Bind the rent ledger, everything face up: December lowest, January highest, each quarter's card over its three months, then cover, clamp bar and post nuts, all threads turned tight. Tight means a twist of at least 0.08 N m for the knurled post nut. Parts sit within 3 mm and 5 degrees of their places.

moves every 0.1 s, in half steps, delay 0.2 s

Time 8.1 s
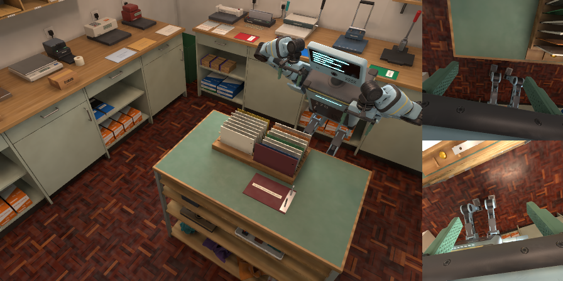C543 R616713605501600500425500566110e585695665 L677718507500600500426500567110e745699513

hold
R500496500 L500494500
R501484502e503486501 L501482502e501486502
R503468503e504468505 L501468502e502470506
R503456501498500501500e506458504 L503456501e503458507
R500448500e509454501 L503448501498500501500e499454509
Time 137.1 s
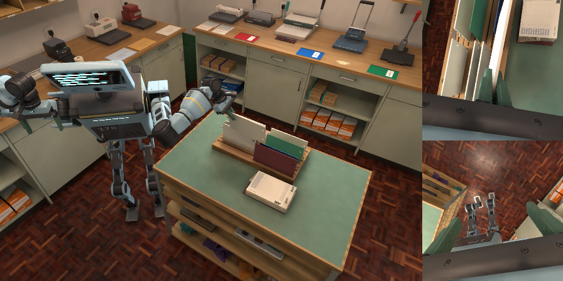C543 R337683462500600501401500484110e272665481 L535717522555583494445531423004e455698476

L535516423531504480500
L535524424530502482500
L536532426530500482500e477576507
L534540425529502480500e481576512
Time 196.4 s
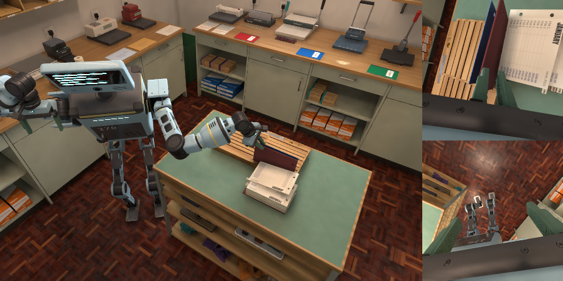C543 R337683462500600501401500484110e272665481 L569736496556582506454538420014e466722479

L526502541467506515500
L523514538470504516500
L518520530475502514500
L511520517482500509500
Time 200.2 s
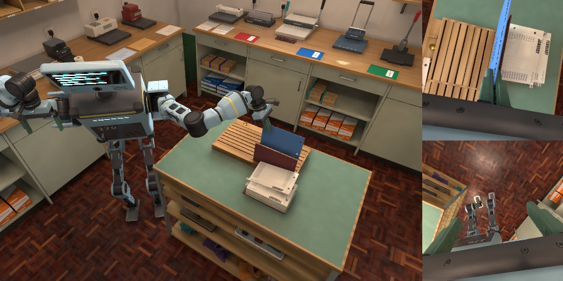C543 R337683462500600501401500484110e272665481 L577725509542587473446500416001e487698492

L492488473521504488500
L488484464528504483500
L488480462530504482500
L488480462531504482500
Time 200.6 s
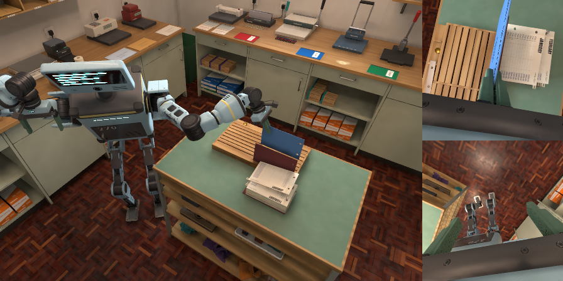C543 R337683462500600501401500484110e272665481 L575723505547586481444512418001e484700489

L488480462531506482500
L487484460531506482500
L488488457531504482500
L488496457531504482500
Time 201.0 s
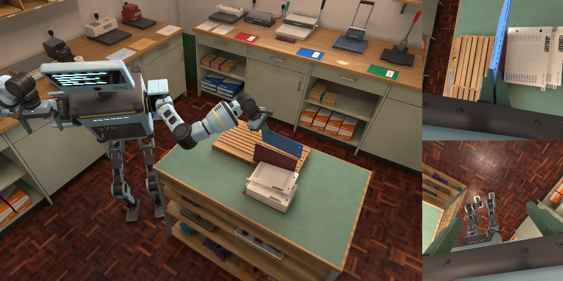C543 R337683462500600501401500484110e272665481 L572719497558581499445538426001e475709483

L486504458531502482500
L485512456531502482500e464554490
L485518454531502482500e464556495
L484526453531502482500
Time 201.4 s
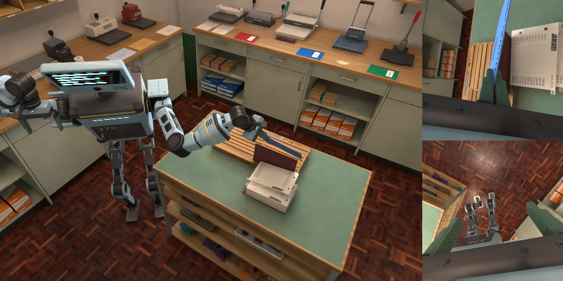C543 R337683462500600501401500484110e272665481 L569719488569571516451562439001e468720479

L484536453531500480500
L483546451531500480500
L483550451531500482500
L484556453531500482500
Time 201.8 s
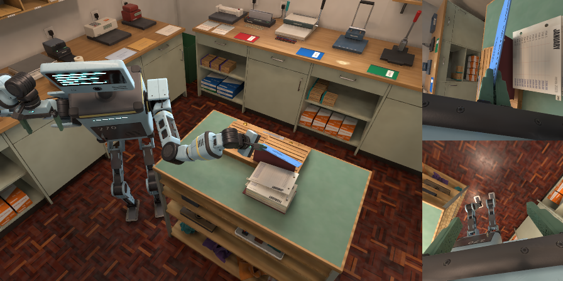C543 R337683462500600501401500484110e272665481 L566724479577557529459579454001e461733479

L486562458531500482500
L489570466531500482500
L492574473530500482500
L495580482530500482500
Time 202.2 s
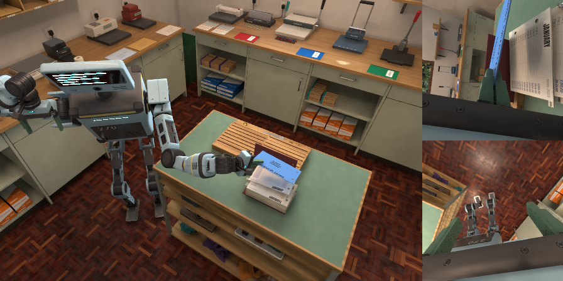C543 R337683462500600501401500484110e272665481 L562738467584534542473594478001e457748484

L496580491530502482500
L498568494525502486500
L501548497518502491500
L500526500
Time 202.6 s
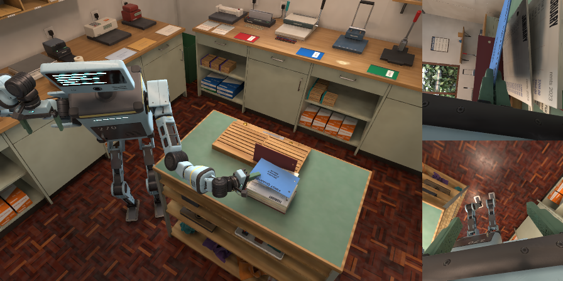C543 R337683462500600501401500484110e272665481 L561755464588512546486599500001e459760492

L500508500502500499500
hold
hold
L500506500
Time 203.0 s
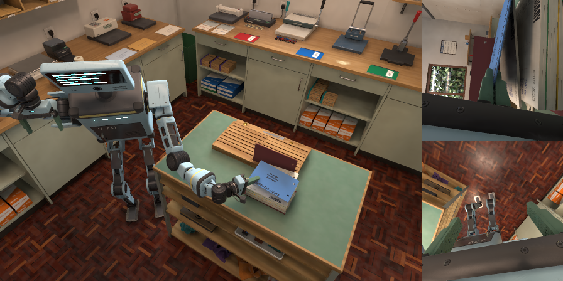C543 R337683462500600501401500484110e272665481 L561760464588507547489599506001e461763495

L499510498
L499516498502500499500e497500497
L500518500
L500524500
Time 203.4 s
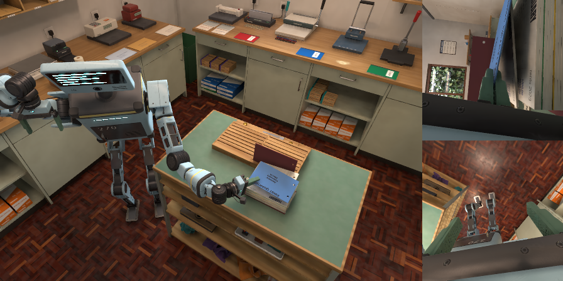C543 R337683462500600501401500484110e272665481 L561761464588507547489599506001e461763495

L500526500501500504513
L500522500
hold
L499500498
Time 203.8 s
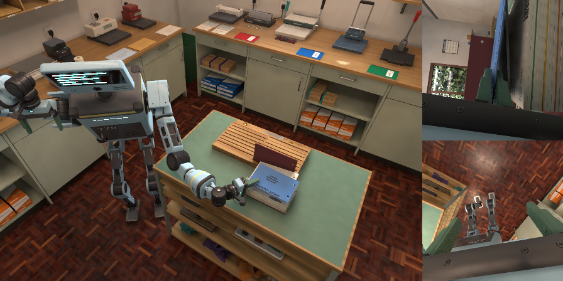C543 R337683462500600501401500484110e272665481 L561766464588505547491599507013e461763495

L499500498499500503500
hold
hold
hold
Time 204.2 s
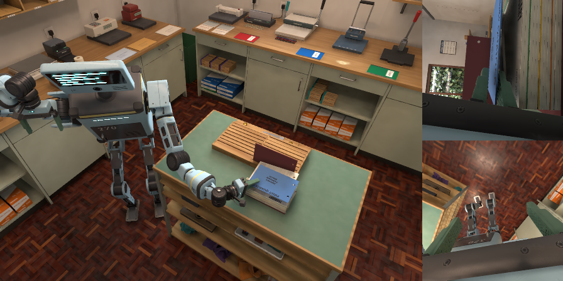C543 R337683462500600501401500484110e272665481 L561766463588507547489599507014e461763495

hold
L468500484
L436500467
L422502459
L429498465498500501500
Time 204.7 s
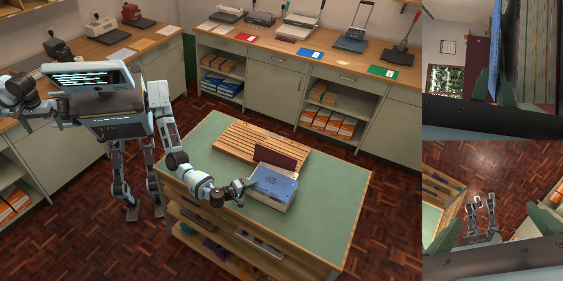C543 R338683462500600501401500484110e272665481 L557766461588507547489599507014e460763494

L456484487493498503500
L488468513486498508500
L515452539477498513500
L530440557470498516500
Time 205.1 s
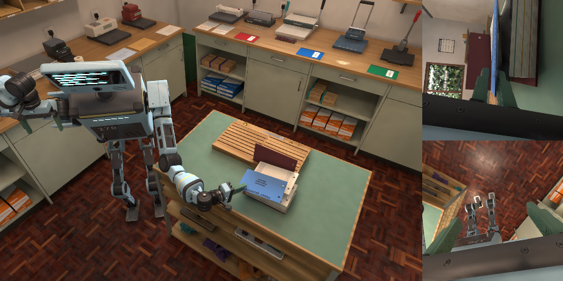C543 R337683462500600501401500484110e272665481 L545764456588510547487599503014e451764492

L536438561468496517500e491472478
L535442557468496517500
L531448552466494517500
L530454551466494517500
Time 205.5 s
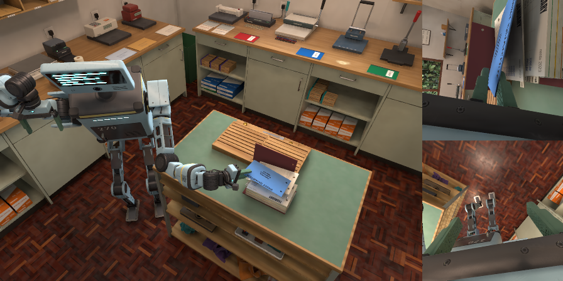C543 R337683462500600501401500484110e272665481 L551752468584531544475595480014e447761489

L528462545468492517500
L525468542468492517500
L521472539468492517500
L521476537468492517500
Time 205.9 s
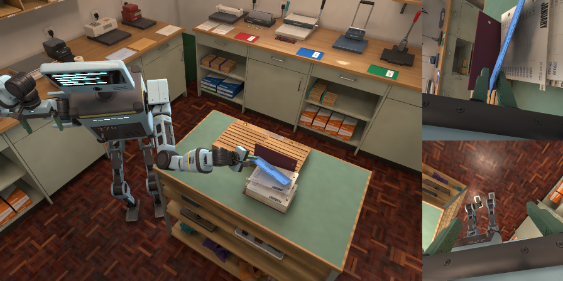C543 R337683462500600501401500484110e272665481 L557742478577552537465583456014e451751483

L521480537468494517500
L522484535466496517500
L521488533466498517500
L520492531468500517500
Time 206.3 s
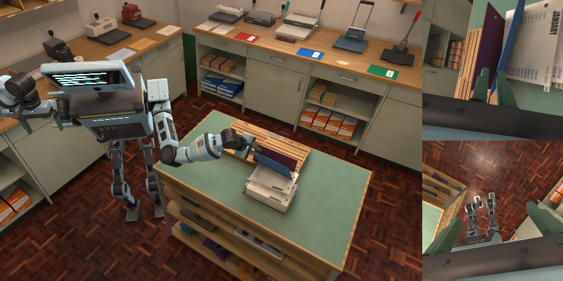C543 R337683462500600501401500484110e272665481 L562737486568569525458564436014e457739480

L518496530468502517500
L518498530465502515500
L518500530465502515500
L518502530468504517500
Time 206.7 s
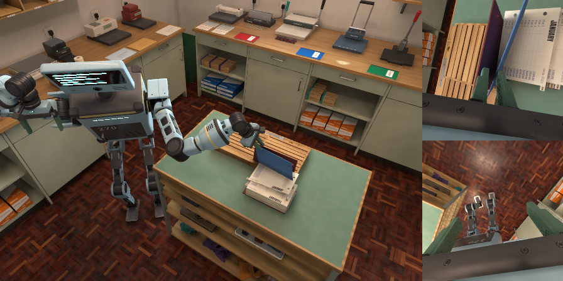C543 R337683462500600501401500484110e272665481 L566736493558581506451540423014e466727480

L520502529468504517500
L520504529468502517500e550446524
L517506528473500514500
L512504521482500509500
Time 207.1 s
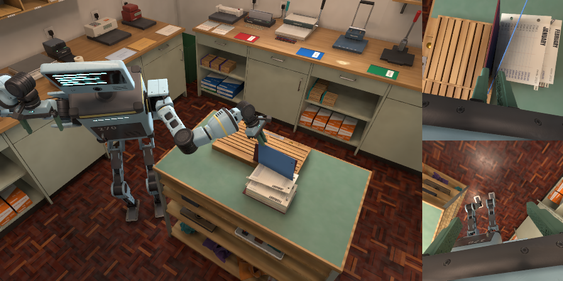C543 R337683462500600501401500484110e272665481 L570736499547586483446513417014e476717483

L507502512491500505500
hold
hold
hold
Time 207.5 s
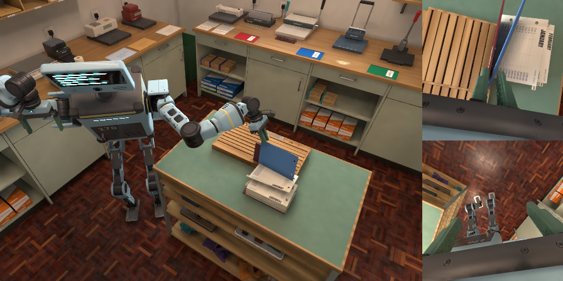C543 R337683462500600501401500484110e272665481 L573737503542587473445500416014e483710487

L500500500500500500507
hold
hold
hold
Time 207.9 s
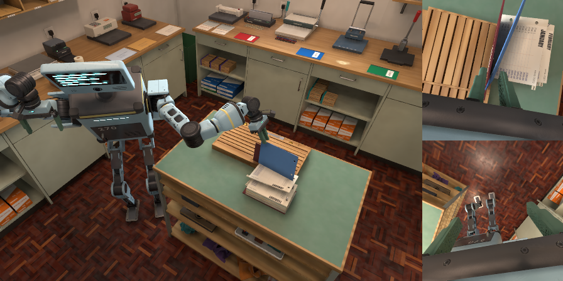C543 R337683462500600501401500484110e272665481 L573737503542587473445500416021e483710487

L506504493497502499500
L518508480492508501500
L529512470488512502500
L533514464485514501500
L534514461485514499500
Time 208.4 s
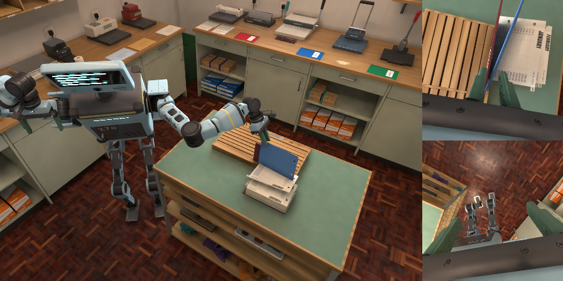C543 R337683462500600501401500484110e272665481 L574738501541586469443498418021e484710488

L534514461485514499500
L531512464485514501500
L527510470487512501500
L520508480492508501500
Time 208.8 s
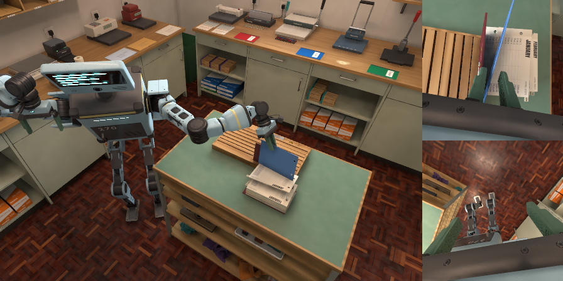C543 R337683462500600501401500484110e272665481 L582741493536582456435489425021e490709493

hold
hold
hold
L500500500499500498479
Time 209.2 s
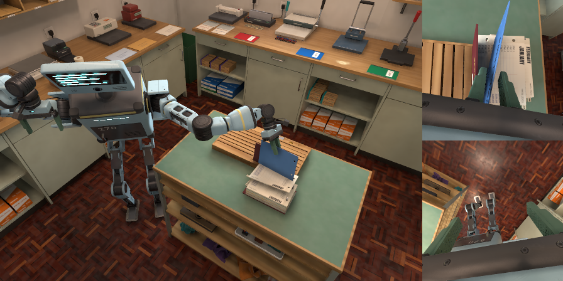C543 R337683462500600501401500484110e272665481 L586742488532580449430483430021e495708497

hold
L500500500500500500500
hold
hold
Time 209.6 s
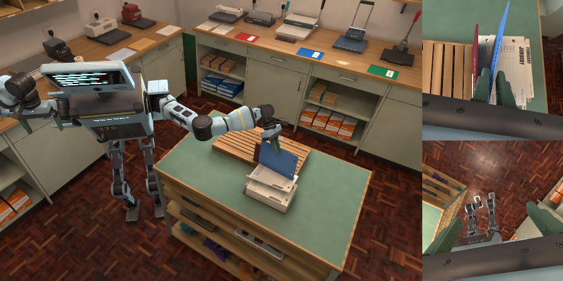C543 R337683462500600501401500484110e272665481 L586742488533579449430484430006e494708497

hold
hold
hold
L499480496
L496458495
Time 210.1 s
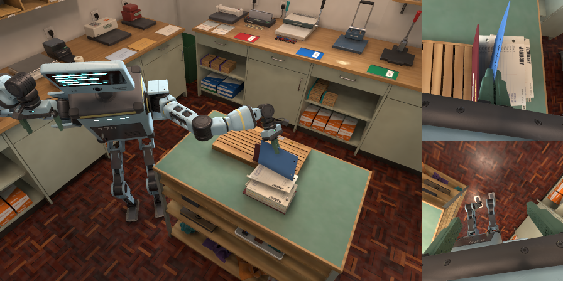C543 R337683462500600501401500484110e272665481 L586742488533579449430484430001e495708497

L492442497504496500500e492466497
L491434499509490501500
L489422504516484498500
L485416510523478498500
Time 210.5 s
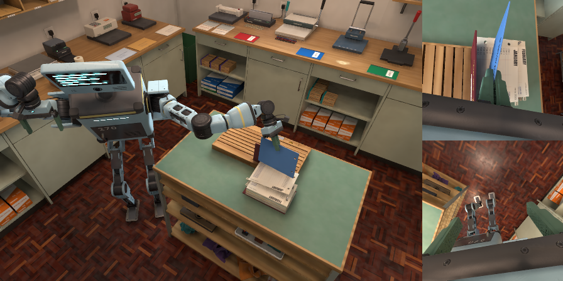C543 R337683462500600501401500484110e272665481 L585735488533580450431484429001e494704496

L485422512523478498500
L488438509516482498500
L496466506508490499500
L499490503
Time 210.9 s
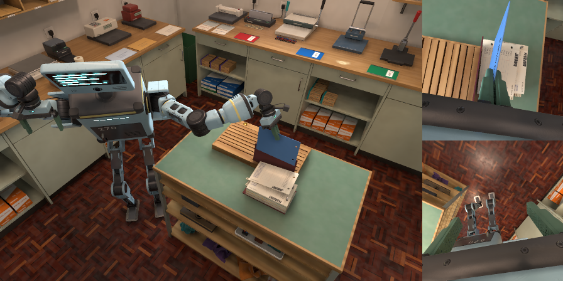C543 R337683462500600501401500484110e272665481 L582717489540586468442497418001e490698494

hold
L500500500500500500500
L503500503
L516498520
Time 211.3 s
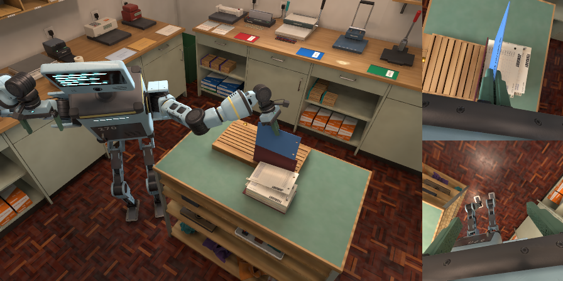C543 R337683462500600501401500484110e272665481 L582713490542587473446500416001e489697494

L533498541e531486531
L547502561e541484544
L551512566500502500500
L541538551
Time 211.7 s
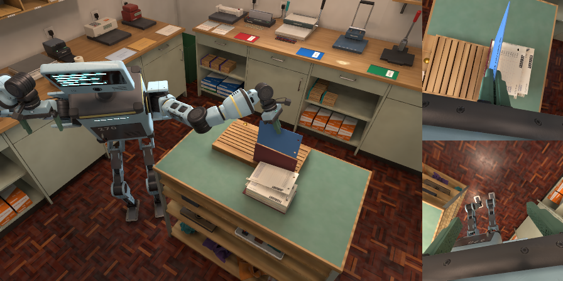C543 R337683462500600501401500484110e272665481 L585713495542587473446500416001e493695497

L525564531
L511584513
L503592503
L500592500e491546482
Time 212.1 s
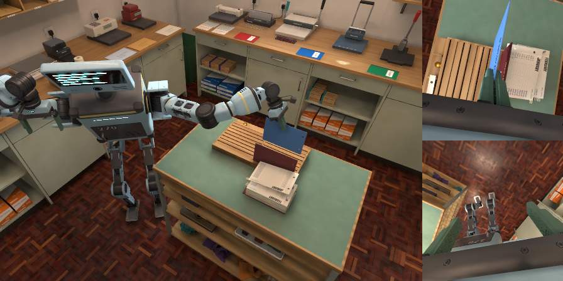C543 R337683462500600501401500484110e272665481 L594721506541587473445500416001e500698505

L498588501
L498570501
L500550500
L500524500
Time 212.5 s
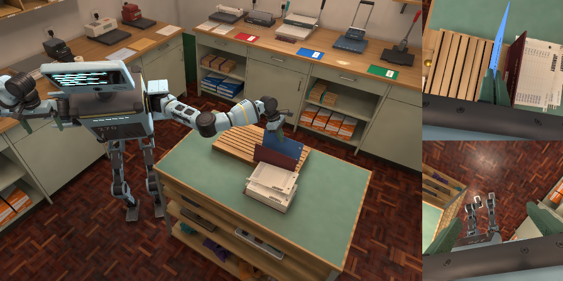C543 R337683462500600501401500484110e272665481 L594741506542587473445500416001e499709501

L498506501
hold
L500500500
hold
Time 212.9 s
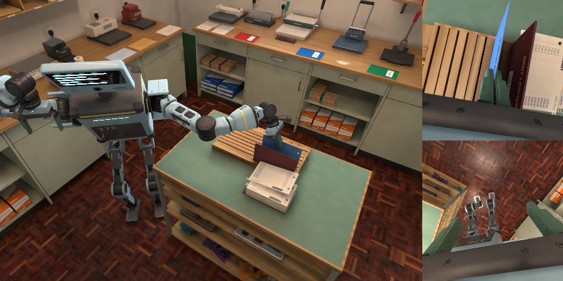C543 R337683462500600501401500484110e272665481 L594748506542587473445500416001e498712501

L500506500
L500514500
L502520499
L502522499
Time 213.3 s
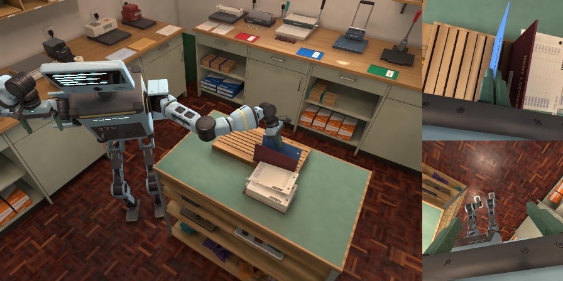C543 R337683462500600501401500484110e272665481 L594749506542587473445500416001e498713501

L500524500
L497524499
L497520499
L499518498
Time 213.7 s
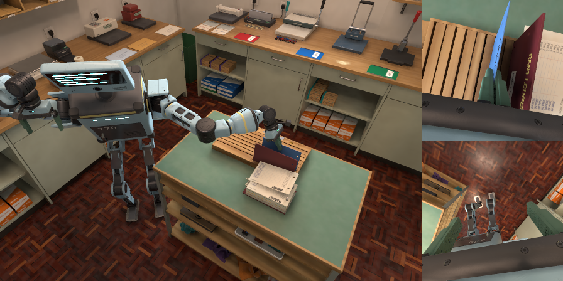C543 R337683462500600501401500484110e272665481 L595754506542587473445500416001e498715501

hold
hold
L500500500
hold
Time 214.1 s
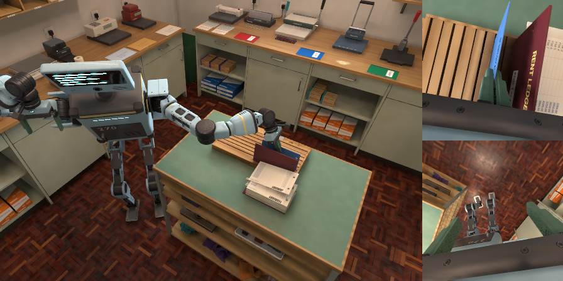C543 R337683462500600501401500484110e272665481 L594757506541587473445500416001e498718500

L500500500501500502513
hold
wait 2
L500496500
L500472500
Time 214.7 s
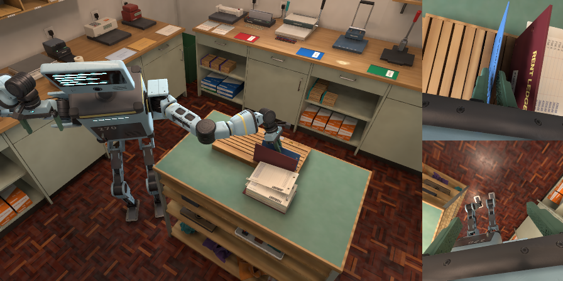C543 R337683462500600501401500484110e272665481 L594757506541587473445500416014e498717501

L500446500500500500514e500466500
L497430499
L493426492
L473448469503500503500
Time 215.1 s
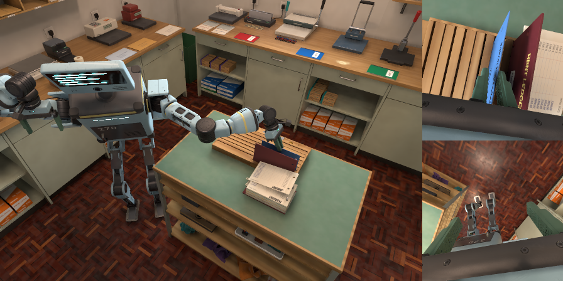C543 R337683462500600501401500484110e272665481 L594751506541587473445500416021e498714501

L453474443504498505500
L438498427505498507500
L432518423505500509500e442510449
L439546431505500509500
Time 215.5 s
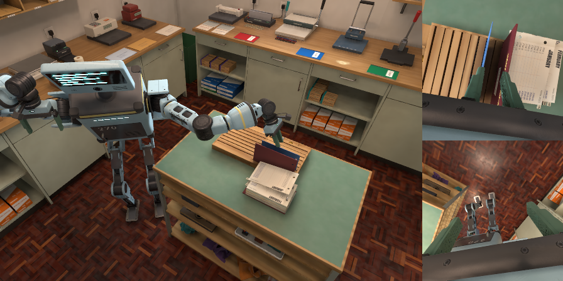C543 R337683462500600501401500484110e272665481 L589739499539588475446500416028e494709496

L450572442505500507500
L461590455505500507500
L469594465
L481580479501500504500
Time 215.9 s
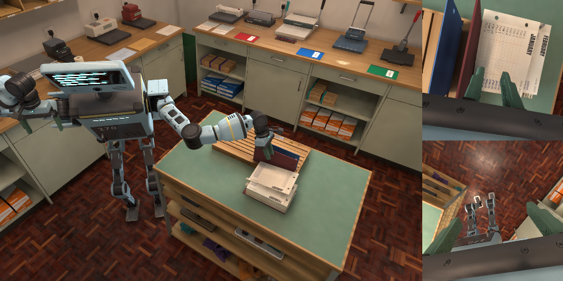C543 R337683462500600501401500484110e272665481 L575748485535591478446500416028e482715487

L490560491e489526498
L497538497
L499526498
L500520500
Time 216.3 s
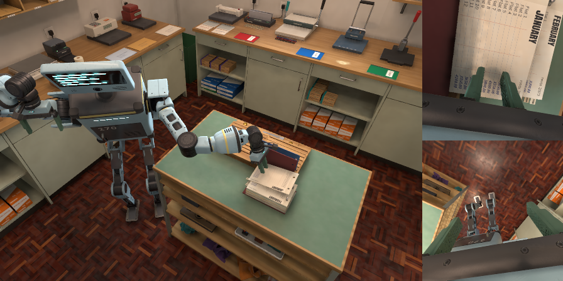C543 R337683462500600501401500484110e272665481 L571766479532593480446500416028e477724485

L500516500
L500508500
hold
hold
